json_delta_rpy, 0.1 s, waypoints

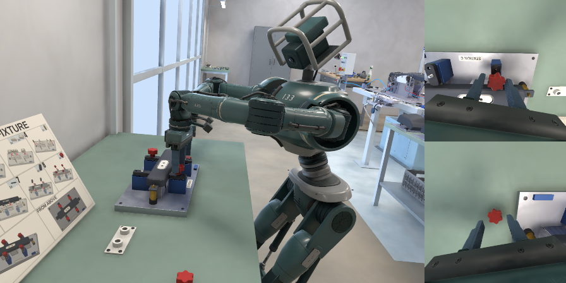R 416 -197 58, 0 0 -100, 4 100 0, 49. L 491 121 108, 0 0 -100, 46 89 0, 43. Base. Camera 622 1114 482, -22 -94 -28, -98 21 7

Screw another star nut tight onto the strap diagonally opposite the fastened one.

{"right": {"position": {"x": 0.0, "y": 0.1, "z": 0.0}}, "left": {"position": {"x": 0.7, "y": 0.7, "z": 0.5}, "rotation": {"roll": 0.0, "pitch": 0.0, "yaw": 30.6}}, "base": {"forward": 0.0, "left": -0.1, "turn_left": 0.0}}
